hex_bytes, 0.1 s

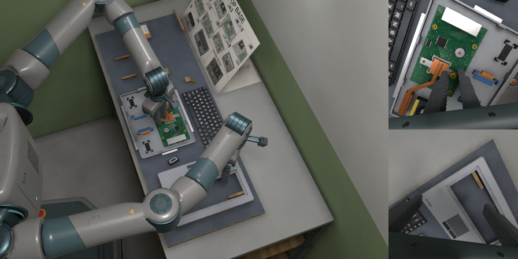R 143 1539 703, 0 100 0, -35 0 -94, 128. L -109 1624 925, 0 100 0, -59 0 -81, 21. Base. Camera 2510, 1 88 48, 100 -1 0

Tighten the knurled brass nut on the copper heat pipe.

8008008008008008000008008008007FF7FD57AD5B800800800
